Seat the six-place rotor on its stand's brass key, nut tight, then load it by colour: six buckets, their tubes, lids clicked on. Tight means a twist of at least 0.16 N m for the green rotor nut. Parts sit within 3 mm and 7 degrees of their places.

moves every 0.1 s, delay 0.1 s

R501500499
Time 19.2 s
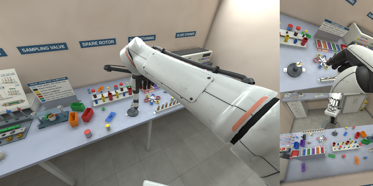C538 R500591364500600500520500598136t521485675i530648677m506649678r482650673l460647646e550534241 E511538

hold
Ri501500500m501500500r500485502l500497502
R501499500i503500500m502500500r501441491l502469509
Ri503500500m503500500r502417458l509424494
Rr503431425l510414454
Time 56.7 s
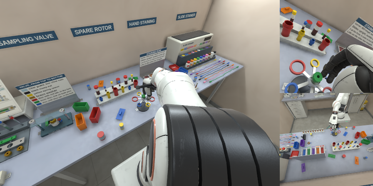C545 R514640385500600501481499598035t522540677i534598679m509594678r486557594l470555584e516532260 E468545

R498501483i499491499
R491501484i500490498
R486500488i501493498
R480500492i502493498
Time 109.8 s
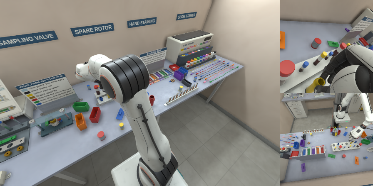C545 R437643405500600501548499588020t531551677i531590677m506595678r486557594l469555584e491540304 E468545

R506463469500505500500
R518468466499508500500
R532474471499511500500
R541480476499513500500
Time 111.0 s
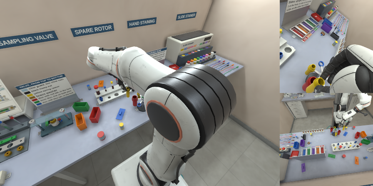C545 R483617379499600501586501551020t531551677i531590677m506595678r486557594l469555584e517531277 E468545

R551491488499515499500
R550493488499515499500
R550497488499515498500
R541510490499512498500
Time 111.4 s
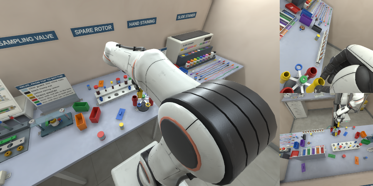C545 R505614374498600501595502531020t531551677i531590677m506595678r486557594l469555584e522531269 E468545

R529522493500509498500
R517524496
R507518499500502498500
R502509500
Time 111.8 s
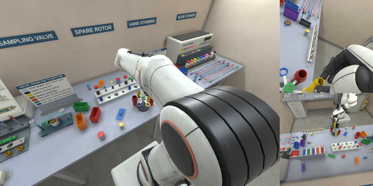C545 R516621371499600500598501520020t531551677i531590677m506595678r486557594l469555584e522532266 E468545

hold
hold
hold
R500500500
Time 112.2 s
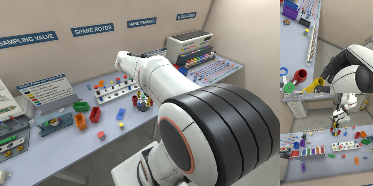C545 R516623371500600500598500520020t531551677i531590677m506595678r486557594l469555584e521531267 E468545

R499500500
R499500500
hold
R500500500
hold
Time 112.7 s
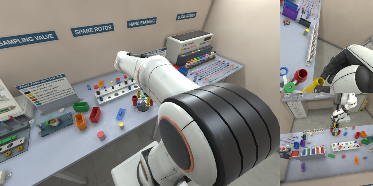C545 R516623371500600500598500520020t531551677i531590677m506595678r486557594l469555584e521531267 E468545

hold
R498504499500500499500
R496509497500500497500
R496512497500500497500
R497514498500500498500
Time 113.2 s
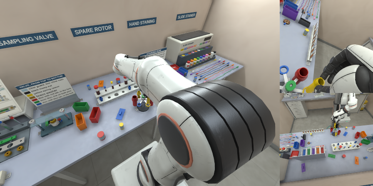C545 R515626371503600500598497520020t531551677i531590677m506595678r486557594l469555584e521531269 E468545

R499517499
R500520500
R501525500
R501529500
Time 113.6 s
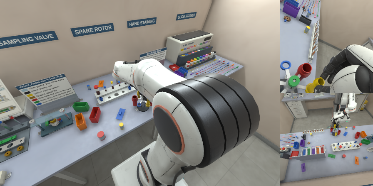C545 R514634371504600500598496520020t531551677i531590677m506595678r486557594l469555584e519531272 E468545

R501524499
R501515499
R500506499
R500501500
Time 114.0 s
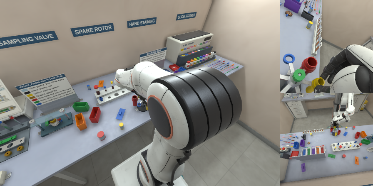C545 R514644370504600500598496520020t531551677i531590677m506595678r486557594l469555584e518531276 E468545

hold
hold
hold
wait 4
Rt506495499i500503500
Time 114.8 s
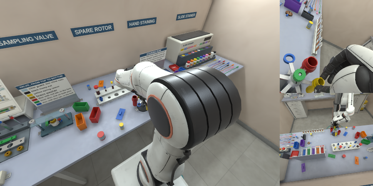C545 R514643370504600500598496520020t531551677i531590677m506595678r486557594l469555584e517531276 E468545

Rt508497498
Rt508497498i500503500
Rt502493500i500503500
Rt495491501i499501500
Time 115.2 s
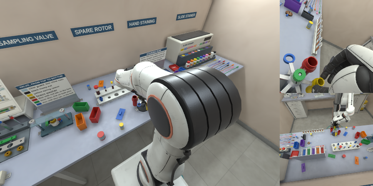C545 R514643370504600500598496520024t539548676i531593677m506595678r486557594l469555584e517531276 E468545

Rt492491501
Rt493495501
hold
Ri499500501
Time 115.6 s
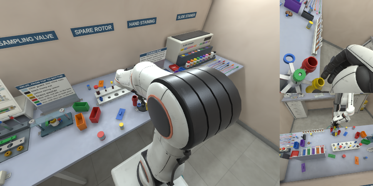C545 R514643370504600500598496520034t533539677i531594677m506595678r486557594l469555584e517531276 E468545

hold
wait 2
R501494500
R500486501
R498476504500499500500
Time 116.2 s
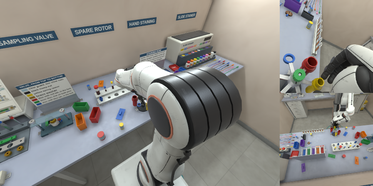C545 R514643370504600500598496520035t531538677i530594678m506595678r486557594l469555584e518531276 E468545

R494470510500497500500
R486478524500492500500
R479492537499488500500
R475500544499486501500
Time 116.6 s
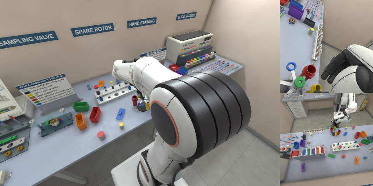C544 R511632376504600501597496526035t531538677i530594678m506595678r486557594l469555584e518531275 E468545

R475502544500486501500
R475502544500485502500
R475502544500485502500
R476501543501486502500
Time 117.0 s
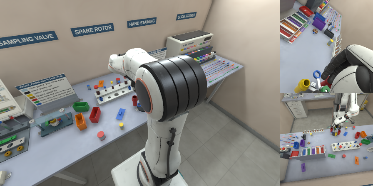C545 R500633395503600499589498546035t531538677i530594678m506595678r486557594l469555584e512532288 E468545

R476501543502486502500
R476501543502485502500
R476503543501485502500
R477509542501487502500
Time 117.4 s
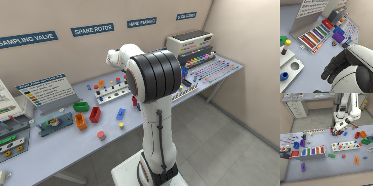C545 R489633414502600499577499564035t531538677i530594678m506595678r486557594l469555584e506535301 E468545

R478517539502488502500
R484526528502490502500
R490531517502494501500
R496527507502497501500
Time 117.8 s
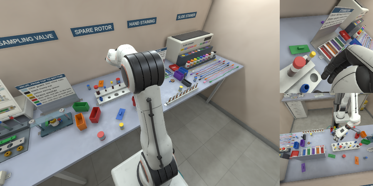C545 R480640430501600498565501576035t531538677i530594678m506595678r486557594l469555584e501541313 E468545

R499517502
R501507499
R501502499
hold
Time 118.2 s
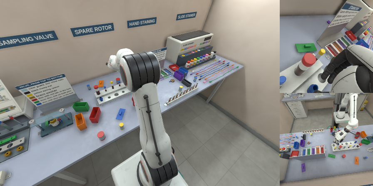C545 R479649432500600500562500578035t531538677i530594678m506595678r486557594l469555584e500543316 E468545

hold
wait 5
R500503498
R500508498
R500514499
